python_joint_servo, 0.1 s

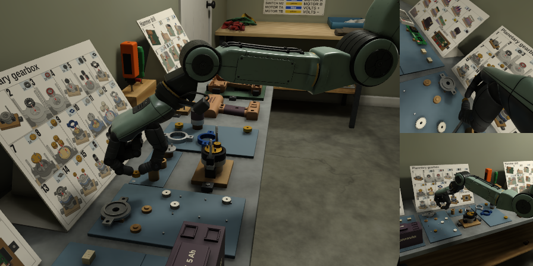R joints 2 22 76 1 -57 -2, 748 -5 48, 6 0 -100, 100 -1 6, 1, tips 23 40 129, 25 68 131, 8 53 76, -13 50 68. Torso joints 766. Camera 753 659 437, -19 -89 -42, -98 21 0
arm.servo_j([0.042, 0.384, 1.325, 0.021, -0.999, -0.033])
arm.gripper.move(0.001)
arm.move_thumb(0.023, 0.040, 0.129)
arm.move_index(0.025, 0.068, 0.131)
arm.move_middle(0.008, 0.053, 0.076)
arm.move_ring(-0.013, 0.050, 0.068)
torso.move(0.766)

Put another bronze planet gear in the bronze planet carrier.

arm.servo_j([0.056, 0.299, 1.525, -0.018, -1.123, 0.028])
arm.move_thumb(0.023, 0.045, 0.127)
arm.move_index(0.025, 0.063, 0.129)
arm.move_middle(0.008, 0.054, 0.076)
arm.move_ring(-0.013, 0.052, 0.067)
